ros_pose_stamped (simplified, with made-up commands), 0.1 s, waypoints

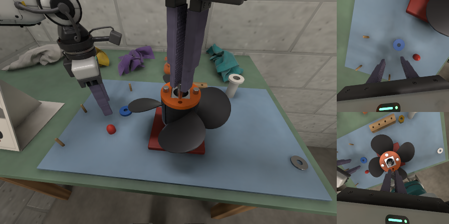R 353 -23 210, 0 0 -100, -59 -81 0, 12. L 464 202 42, -1 0 -100, -91 -41 0, 56. Base. Head 0 48. Camera 149 0 355, 67 0 -74, 0 -100 0
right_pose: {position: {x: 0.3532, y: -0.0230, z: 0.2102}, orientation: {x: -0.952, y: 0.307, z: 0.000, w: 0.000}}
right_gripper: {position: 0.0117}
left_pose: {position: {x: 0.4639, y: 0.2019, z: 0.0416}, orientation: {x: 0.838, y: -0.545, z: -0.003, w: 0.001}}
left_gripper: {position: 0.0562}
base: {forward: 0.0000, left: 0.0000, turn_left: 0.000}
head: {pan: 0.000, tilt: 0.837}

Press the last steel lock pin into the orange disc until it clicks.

right_pose: {position: {x: 0.3538, y: -0.0243, z: 0.2022}, orientation: {x: -0.952, y: 0.307, z: 0.004, w: -0.001}}
right_gripper: {position: 0.0000}
left_pose: {position: {x: 0.4636, y: 0.2016, z: 0.0420}, orientation: {x: 0.839, y: -0.545, z: -0.003, w: 0.001}}
base: {forward: -0.0001, left: 0.0000, turn_left: 0.000}
head: {pan: -0.014, tilt: 0.822}
